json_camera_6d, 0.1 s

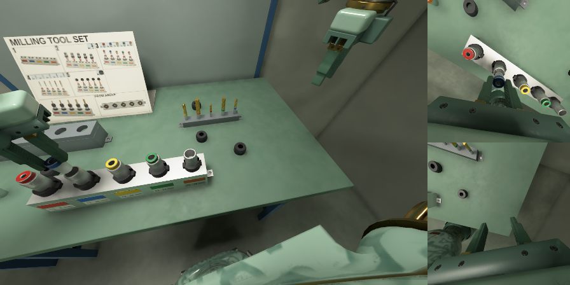R 268 -162 345, 0 63 78, 77 -50 40, 49. L -318 33 276, 0 63 78, 85 -41 33, 25. Base. Camera 419, 0 -63 -78
{"right": {"position": [0.268, -0.162, 0.345], "rotation": [-0.641, -0.597, 0.483, 0.768, -0.498, 0.403], "gripper": 0.049}, "left": {"position": [-0.318, 0.033, 0.276], "rotation": [-0.528, -0.660, 0.535, 0.849, -0.412, 0.331], "gripper": 0.025}, "base": [0.000, 0.000, 0.000]}

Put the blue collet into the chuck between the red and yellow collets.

{"right": {"position": [0.268, -0.162, 0.345], "rotation": [-0.641, -0.597, 0.483, 0.768, -0.498, 0.403], "gripper": 0.049}, "left": {"position": [-0.318, 0.034, 0.278], "rotation": [-0.528, -0.659, 0.535, 0.849, -0.412, 0.331], "gripper": 0.015}, "base": [0.000, 0.000, 0.000]}
